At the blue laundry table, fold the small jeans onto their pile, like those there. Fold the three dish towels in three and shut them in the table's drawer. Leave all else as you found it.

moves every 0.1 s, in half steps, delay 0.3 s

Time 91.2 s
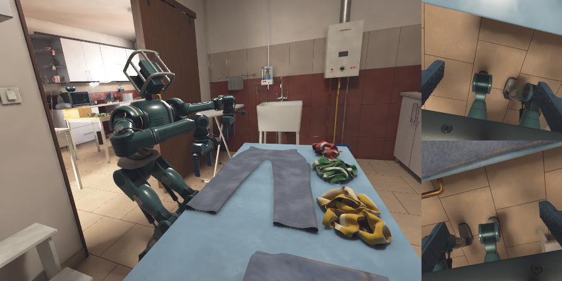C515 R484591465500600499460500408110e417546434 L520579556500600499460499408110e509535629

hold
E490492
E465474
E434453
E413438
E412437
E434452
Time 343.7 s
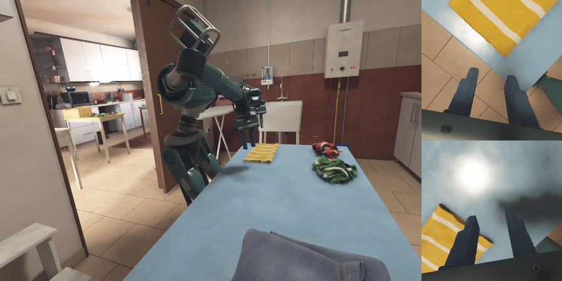C515 R536569468513599489415505447033e482485423 L566569568508596475401505487033e554511656

R511488468495472498500 L518486512491484499500
R511486468495472498500 L518486512491484499500
R512486467495472498500e473514492 L516488513491484499500
R512488467495470498500 L516488513491484499500
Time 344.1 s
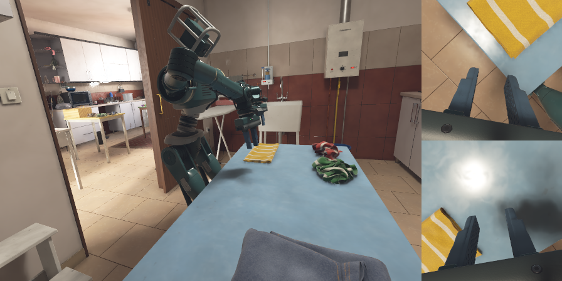C515 R539567460517598489429504430033e476484422 L570566571511595469403503475033e550508661

R511488468495472498500 L515486511491484499500
R509488470497474497500 L515488511494486500500
R507490475497478499500 L513490512494488500500
R505492481497484499500 L511492506496490500500
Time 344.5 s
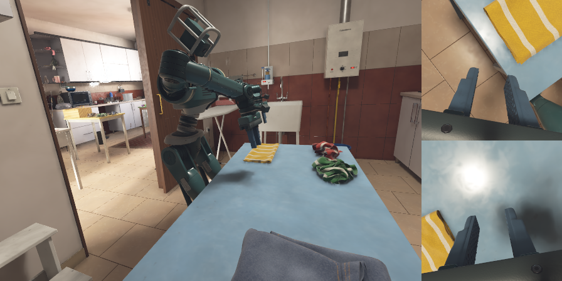C515 R541564453521597489446502416033e470486420 L573563573515592465407502463033e546504665

R505494487497488499500 L507494506497494499500
R503498492 L503498503498496501500
hold
L500500500500500500500
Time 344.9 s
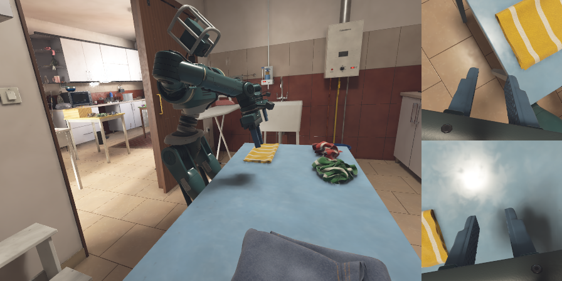C515 R542561448524597490459501409033e466486419 L576561575518591463410500456033e543503666

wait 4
R499500503
hold
hold
hold
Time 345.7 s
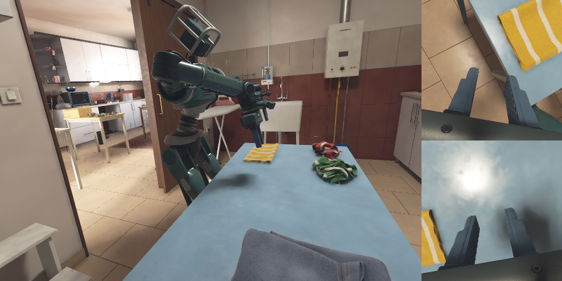C515 R543561448524597490461500408033e466486419 L576561575519591462411499455033e543502667

B500498500
B499494500
L499500498 B498488500
B496481500
B495475500
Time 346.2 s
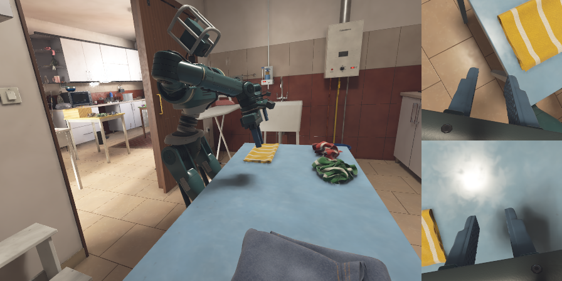C515 R542561448524597490461500408033e466486419 L576561575519591462411499455033e543502666

B495471500
B495468500
B494466500
B494466500
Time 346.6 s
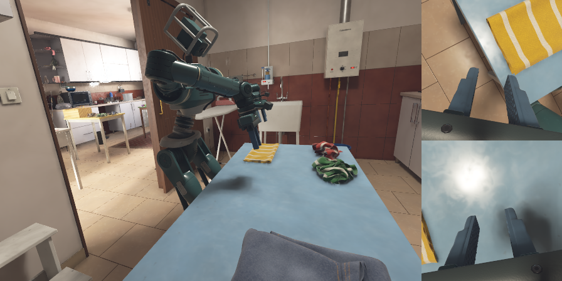C515 R537561440524597490461500408033e460486410 L571561567519591462411499455033e537502657

B494467499
B495469499
B495473500
B496478500
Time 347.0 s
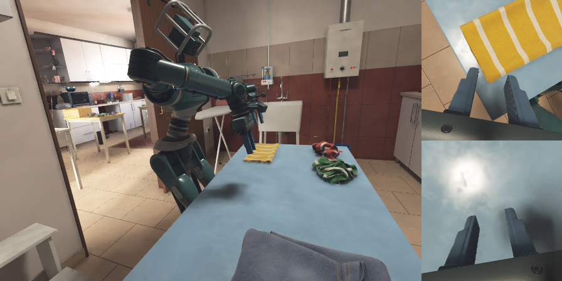C515 R529561427524597490461501408033e452486397 L563561555519591462411500455033e529503644

B497484500
B499490500
hold
B501496500
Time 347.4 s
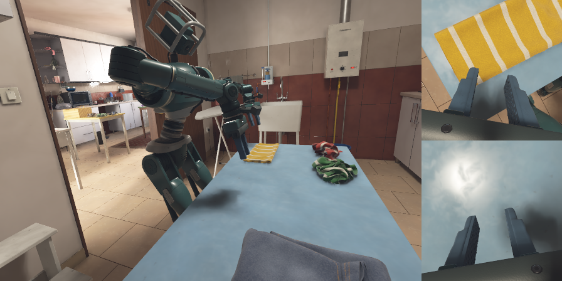C515 R523561418524597490460501408033e446486389 L556561545519591462411500455033e523503636

B503491500
B505483500
B507477500
B508472500
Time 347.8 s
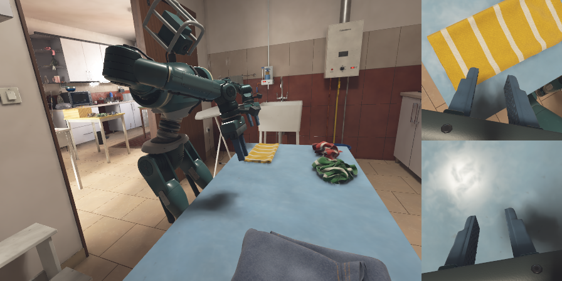C515 R522561416524597490461500408033e446486386 L556561543519591462411499455033e523503633

B509469500
B510467500
B510466501
B510466501
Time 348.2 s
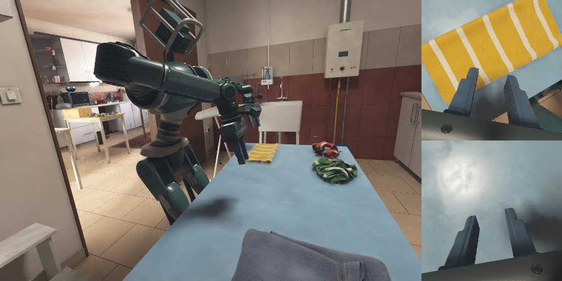C515 R521561405524597490461500408033e444486374 L554561532519591462411499455033e521503621

B509468500
B508471500
B507476500
B506481500
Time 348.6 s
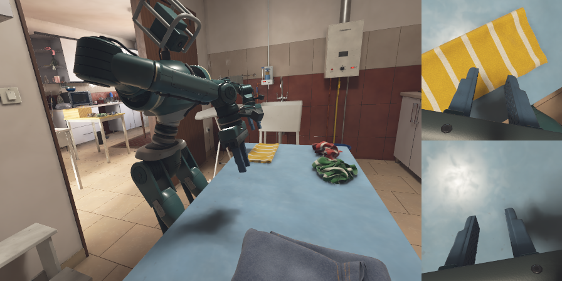C515 R519561389524597490461501408033e443486359 L552561516519591462411500455033e519503606

B504487500
B502493500
hold
hold
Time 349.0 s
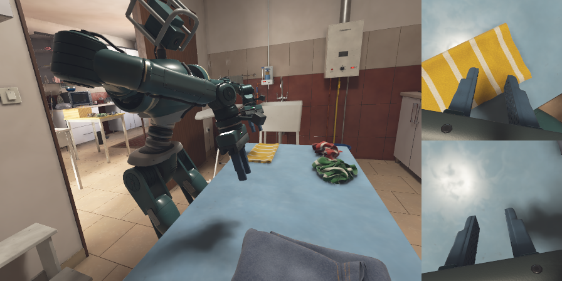C515 R518561379524597490461501408033e442486350 L551561506519591462411500455033e518503597

hold
hold
L501500497500500500503
L510500492499496498500
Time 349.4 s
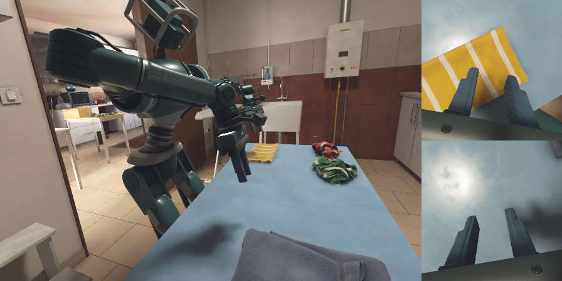C515 R518561378524597490461500408033e441486349 L551561505519591462411499455033e518503596

L520500485499490498500
L533500474497486497500
L546500464496480495500
L556498458495476493500
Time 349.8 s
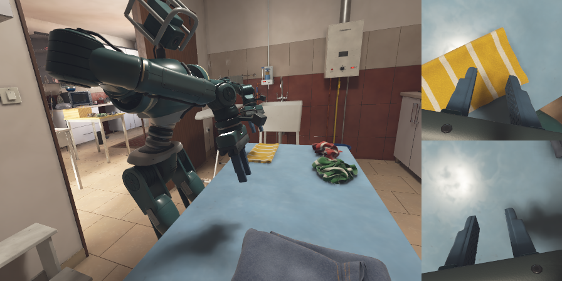C515 R518561378524597490461500408033e441486349 L553561504520590462412500453036e520504595

L563498453494472491500
L565498452494472491500
L565498454494472491500
L567498453494472491500
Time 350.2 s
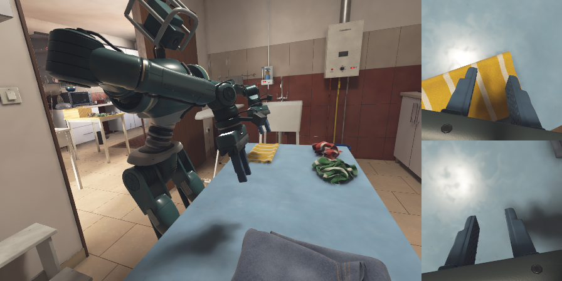C515 R518561378524597490461500408033e442486349 L563561496529588463421501439036e529510587

L567498453493470492500
L567498458494470491500e536516444
L567498458494472491500
L568498459494472491500
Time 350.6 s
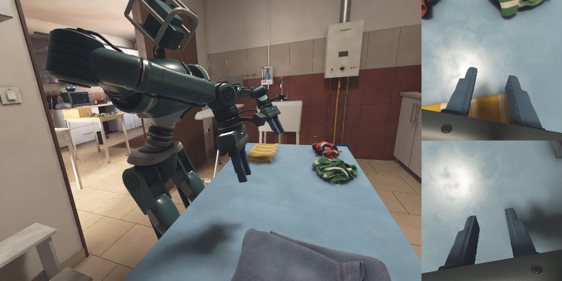C515 R518561378524597490461500408033e442486349 L578560485542585467436502423036e538517574

L566498460494474491500
L567500462495480493500
L568504459496490495500
L568514459497496497500
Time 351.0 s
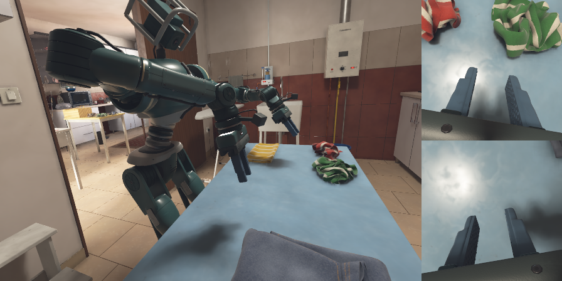C515 R518561378524597490461500408033e442486349 L592560476553580473454501411036e545520560

L566524460
L567532462497502499500e511504443
L568538461497502497500e510504440
L568544461497500497500
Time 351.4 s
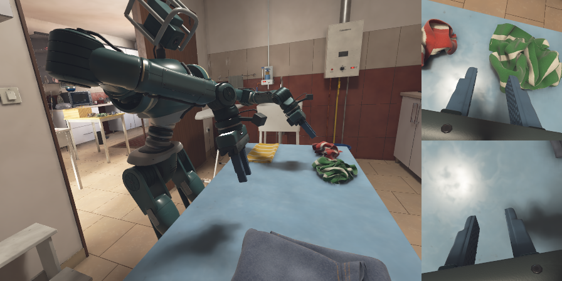C515 R518561378524597490461500408033e442486349 L607563467557579475461499408036e548523547

L567548462
L563546468497502497500
L554540474
L540532482
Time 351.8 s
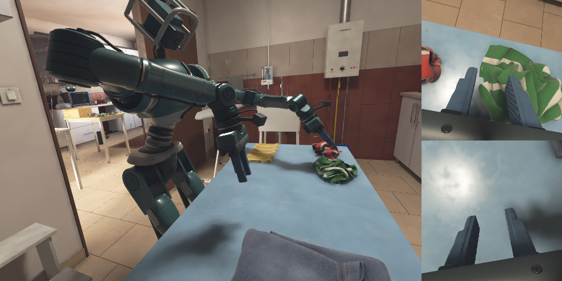C515 R518561378524597490461500408033e442486349 L622572458557578474462498408036e549524532

L529520486499500498500
L515510494
L506504498
hold
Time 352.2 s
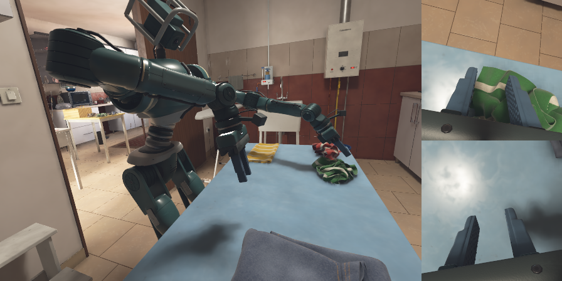C515 R518561378524597490461500408033e442486349 L632580453558577473461497408036e548525518

hold
L502502499500500500494
L504506500
L506512498
